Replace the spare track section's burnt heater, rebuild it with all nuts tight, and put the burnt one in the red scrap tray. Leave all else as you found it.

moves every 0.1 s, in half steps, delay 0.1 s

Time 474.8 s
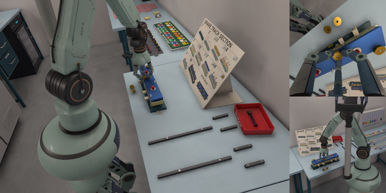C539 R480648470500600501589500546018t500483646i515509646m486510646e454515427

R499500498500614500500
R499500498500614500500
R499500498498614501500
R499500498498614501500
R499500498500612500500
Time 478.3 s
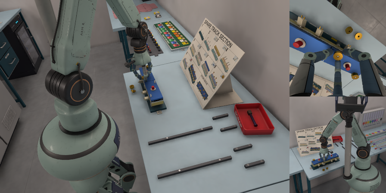C539 R480648470500600500455500589030t500477647i520512647m480512646e454515427

R500500500500384500500
R500500500500384500500
R500500500500382500500
R500500500500386500500
R500500500500386500500
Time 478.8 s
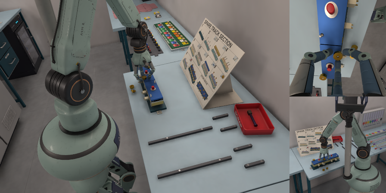C539 R480648470500600499400500499030t500477647i520512647m480512646e454515427

R500500500500384500500
R500500500500392500500
R500500500500432500500
R500500500500478500500
hold
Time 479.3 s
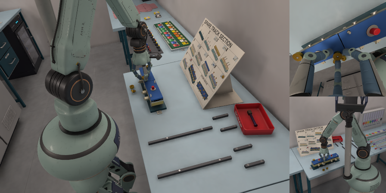C539 R480648470501600499434500425030t500477647i520512647m480512646e454515427

hold
Rt500506500i496497500m504497500
R500500500500502500500
R500500500500506500500t500506500i496497500m504497500
R500500500500512500500t500500499i495497500m502499500
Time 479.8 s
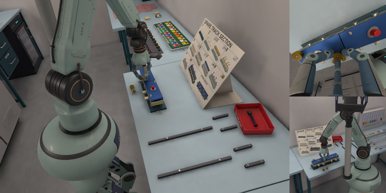C539 R480648470501600499433500426023t500481647i517510647m483510647e454515427

R499500498500528500500t500500499m500500499
R499500498500550500500t500506497i495497497m506497497
R500500500500578500500t500513495i489495493m513492493
R499500503500600500500t500514494i486494491m515490492
R498500501500610500500i484494492m515489492
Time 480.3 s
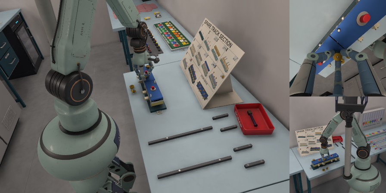C539 R480648470500600499403500475019t500483646i516507646m485511646e454515427

R500500500500614500500t500514494i482493491m516487491
R500500500500616500500t500516493i480493489m518486489
R500500500500614500500i479492489m519485488
R501500502500614500500i479493488
R501500502500614500500m518485488
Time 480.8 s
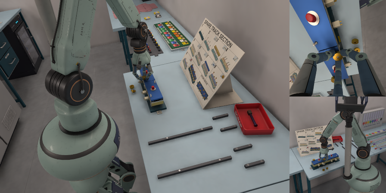C539 R479648470500600500432500573018t500484646i515507646m485511646e454515427

R501500502500614500500
R501500502500614500500
R503500501500612500500
R503500501500614500500
R503500501500612500500i479493488m518484487
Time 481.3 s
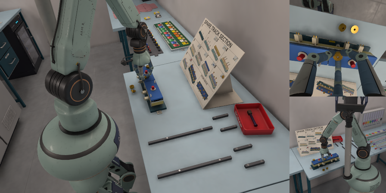C539 R479648470500600500533500594018t500484646i515507646m485510646e454515427

R503500501500612500500
R504500498500614500500
R504500498500616500500
R503500497500614500500t500516492i478494488m518485488
R503500497500612500500
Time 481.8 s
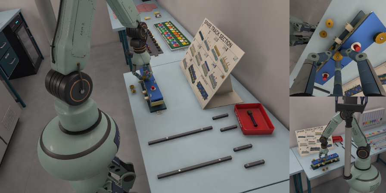C539 R479648470500600500599500515018t500483647i515507646m485510646e454515427

R501500497500612500500
R501500497500614500500
R500500496499614498500
R500500496499614498500
R500500496500612500500
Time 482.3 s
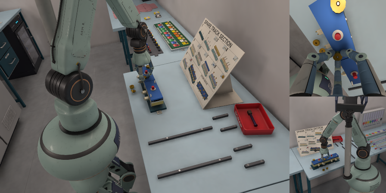C539 R480648470501600501561500420018t500484646i514508646m484509646e454515427

R498500496500614500500
R498500496498614501500
R498500496498606501500
R497500497500564500500
R497500499500524500500
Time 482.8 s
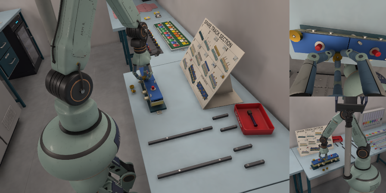C539 R480648470500600501473501404018t500484647i514508646m484509646e454515427

R497500499
Ri479494489m519485488
R497500499500496500500t500512494i485495492m514488491
R497500499500484500500t500504499i494498498m505496498
R497500499498468501500t500499500i501500500m499501500
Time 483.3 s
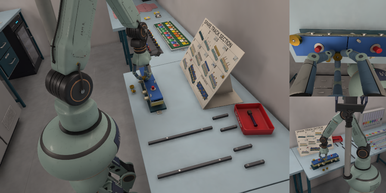C539 R480648470501600501475501403019t500483647i514509646m483509646e454515427

R497500499498434501500t500497500i503501500m498502500
R497502499500400500500t500496500i504502500m497503500
R497500499500384500500m497502500
R499500498500382500500m499500500
R500500500500386500500t500498500
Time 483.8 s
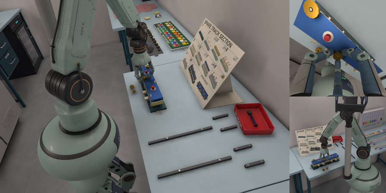C539 R479648470500600500560500420028t500478647i518511646m480512647e454515427

R500500500500386500500i501501500
R500500500500384500500m500501500
R500500500501384502500i501501500m500501500
R500500500501384502500
R503500501500384500500i501500500
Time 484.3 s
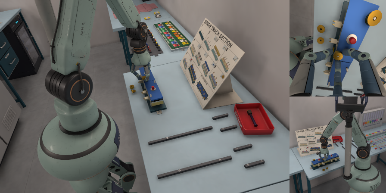C539 R479648470500600500599500516030t500477647i520512646m480512647e454515427

R502500499500382500500
R500500500500382500500
R500500500500384500500
R500500500500386500500
R500500500500384500500
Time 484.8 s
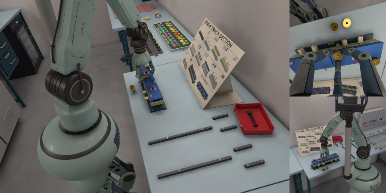C539 R480648470500600500530500595030t500477647i520511646m480512647e454515427

R498500501500384500500
R498500501500384500500
R500500500500386500500
R500500500500386500500
R500500500500384500500
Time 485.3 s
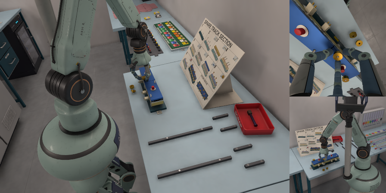C539 R480648470500600500428500570030t500477647i520511646m480512647e454515427

R500500500500384500500
R500500500500386500500
R500500500500386500500
R500500500500384500500
R500500500500384500500
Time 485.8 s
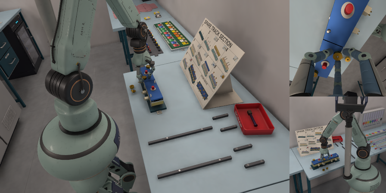C539 R480648470500600500405500467030t500477647i520511646m480512647e454515427

R500500500500392500500
R500500500500432500500
hold
hold
R500500500500500500500
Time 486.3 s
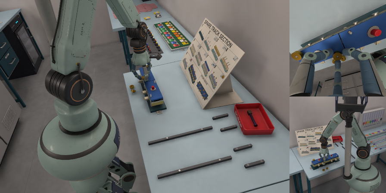C539 R480648470500600500434500425030t500477647i520511646m480512647e454515427

hold
Rt500506499i496498500m504497500
R500500500500502500500
Rt500506500i496498500m504497500
R500500500500506500500t500499500i496498500m505497500
R499500498500512500500t500499500i496498500m501500500
R499500498500528500500t500505498i496498498m505497498
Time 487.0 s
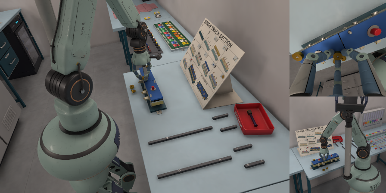C539 R479648470500600500430500428023t500479647i516509647m484509647e454515427

R500502500500546500500t500513495i489494494m512493493
R500502500500566500500t500518492i483491490m518489489
R500500500500580500500t500513494i486494493m514490492
R500500500500582500500t500513494i485494492m514489492
R500500500500584500500
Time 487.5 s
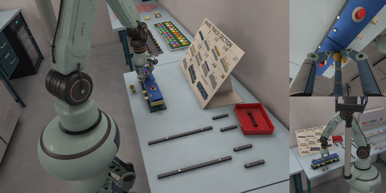C539 R480648470500600500402500482019t500483646i516507646m485510646e454515427

R500498500500586500500
R500498500500586500500t500514493i483493491m515487490
R500500500500586500500t500516492i481492489m517486488
R500500500500584500500i480492489m518485488
R500498500500586500500t500515493i482493490m516486489
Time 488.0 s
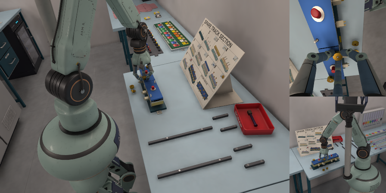C539 R479648470500600500420500560019t500483646i515507646m485510646e454515427

R500498500500586500500t500516492i480492489m518485488
R500498500500584500500
R502498499500584500500
R502498499500586500500
R502498499500586500500t500514493i482493490m516486489
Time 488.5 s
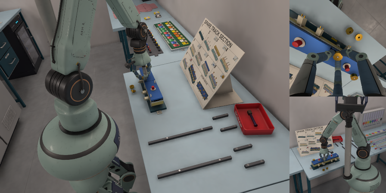C539 R479648470500600500488500599019t500483646i515508646m485510646e454515427

R502498499500586500500t500516492i480492488m518484487
R502498499500586500500
R502498499500584500500i479493488
R502498499500586500500
R502498499500586500500
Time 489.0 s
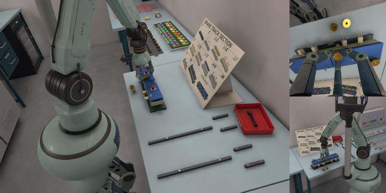C539 R479648470500600500564500577019t500483646i515508646m485509646e454515427

R502498499500584500500
R502498499500586500500
R501498497500586500500
R501498497500586500500
R501498497500584500500
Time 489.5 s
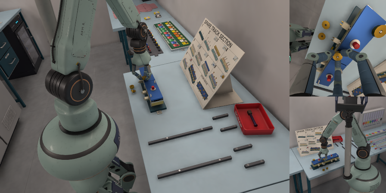C539 R479648470500600500600500507019t500483646i515508646m485509646e454515427

R501498497500586500500
R501498497500586500500
R501498497500584500500
R501498497500584500500m517483487
R499498498500586500500
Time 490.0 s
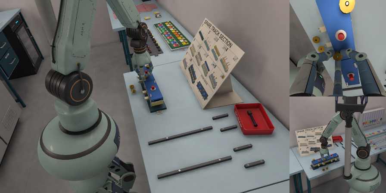C539 R480648470500600501574500433018t500483646i515506646m485510646e454515427

R499498498500588500500i478496489
R499498498500586500500
R499498498500582500500i477498489m515481488
R500500500500466500500
Ri476500488m514478487
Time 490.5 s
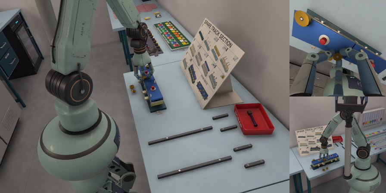C539 R480648470500600501538501407018t500483646i515506646m485511646e454515427

hold
Ri480497489m518482487
hold
R500500500500500500500
hold
Ri481497491
hold
R500500500
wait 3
Rt500511495i488496494m515488492
R497500499t500503499i496499499m504496498
R497500497500502500500t500499500i501501500m499500500
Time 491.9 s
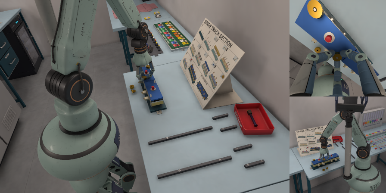C539 R480648470500600501548501412019t500483646i513508645m482509647e454515427

R497500497t500497500i502502500m497501500
Rt500495500i503503500m496502500
hold
Ri501502499m498501500
hold
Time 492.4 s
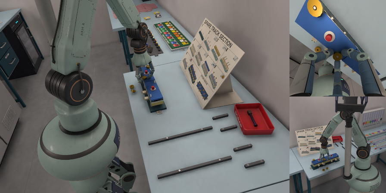C539 R480648470500600501547501412029t500477647i517511646m478511647e454515427

hold
Ri502501501m501500500
R500494500t500499500
R500476500i502501501
R498460501500496500500i502500501m501501500
R492460501500478500500i502500500
R484468503500454500500
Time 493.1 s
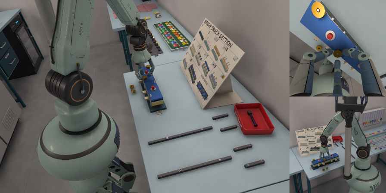C539 R479642470500600501550501413031t500476647i520512647m479512647e451512423

R473482503500430500500
R465492504499414498500
R463500505499404498500
R466504506500400500500
R468510507501398502500
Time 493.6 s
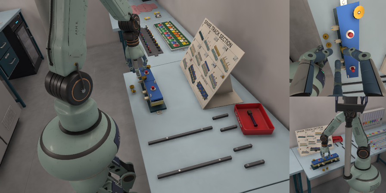C539 R471639471501600501596499472032t500476647i521512646m479512647e446510421

R475516507500400500500
R476520506500398500500
R478520505500398500500
R478520505500398500500
R478520505500400500500
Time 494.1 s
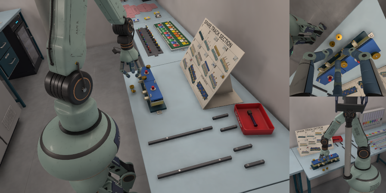C539 R464644473500600501577499564032t500476647i521512646m479512647e445512425

R478522505500398500500
R477524503500398500500
R480526504500398500500
R483528507500400500500
R494532511500406500500
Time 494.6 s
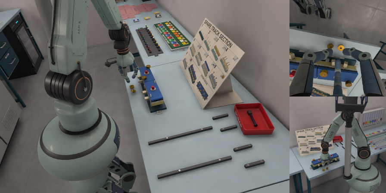C539 R458650474500600501490499600032t500476647i521512646m479512647e446514431

R504532514500416500500
R509526511500434500500
R510520509500454500500
R507510506500478500500
hold
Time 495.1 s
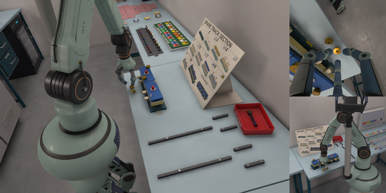C539 R459658477500600500434500575032t500476647i521512646m479512647e449519438

hold
R500500500500500500500
R500500500
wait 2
R501518502
R501536502499498498500
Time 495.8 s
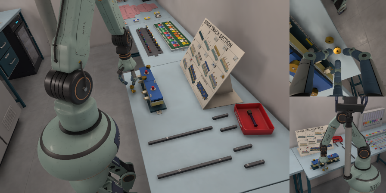C539 R459659477500600500433500574032t500476647i521512646m479512647e449520439

R503538501
R500528500
R499516498
hold
R500500500
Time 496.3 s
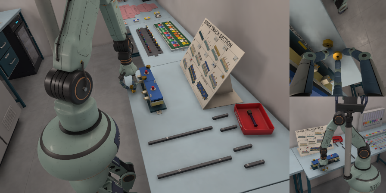C539 R460665477500600500432501574032t500476647i521512646m479512647e451524444

hold
Rt500505500i496498500m505497500
hold
Rt500505500m505497500
Rt500505500i496498500m505497499
Rt500501500i496498500m501499499
Rt500503499i497498499m504497498
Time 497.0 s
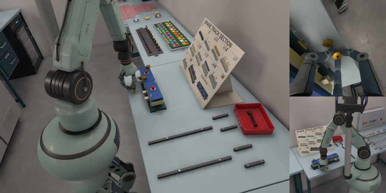C539 R460665477500600500432501574022t500482647i517510647m484510647e451524444

Rt500509495i490494494m512492493
Rt500515492i484491490m519489489
Rt500512495i487493493m516491492
Rt500511495
Rm516490492
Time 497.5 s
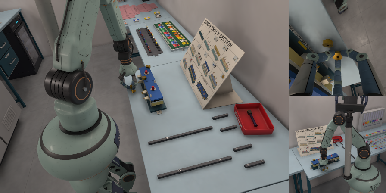C539 R460665477500600500432501574019t500483646i515508646m484510647e451524444

hold
hold
R500492500
R500484500
R500474500500498500500
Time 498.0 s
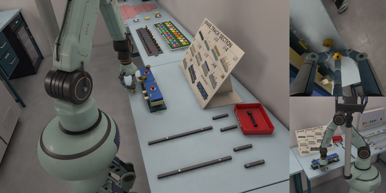C539 R460664477500600500432501574019t500483646i515508646m484509647e451523443

R498464496500494500500
R493460483500486500500
R493460473500478500500
R507456466500468500500
R525450461500456500500
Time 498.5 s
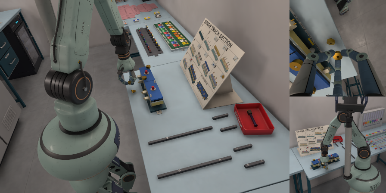C539 R459654473501600500423501564019t500483646i515508646m484509647e447515432

R541442459500440500500
R556436459500426500500i486494493m516489490
R568440460498420501500t500513494i484493492m518488489
R572450465498420501500t500515492i483492490m520487487
R573454478500424500500i482491489m521487486
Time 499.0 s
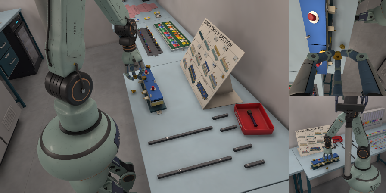C539 R473638462500600501400500506019t500483646i515509646m484509647e446508414

R572458491499432498500i482491490m521487487
R562472497499446498500
R552492500499460498500
R539514501499468498500
R527532502500472500500
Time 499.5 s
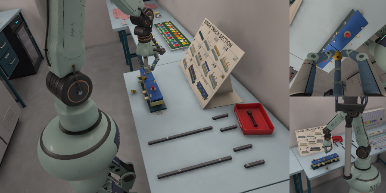C539 R490632460500600501410500456019t500483646i515508645m484509647e450509414

R516542502500476500500t500510495i488495494m515490491
R509544501499480498500
R502536499499488498500m516490491
R499524498
R500512500
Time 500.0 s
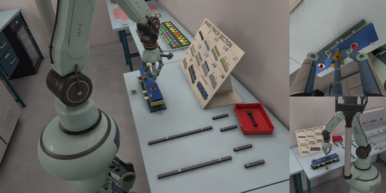C539 R493642460500600500420500440019t500483646i515509645m484509647e456513419

R500504500
hold
hold
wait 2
R500500500500498500500
hold
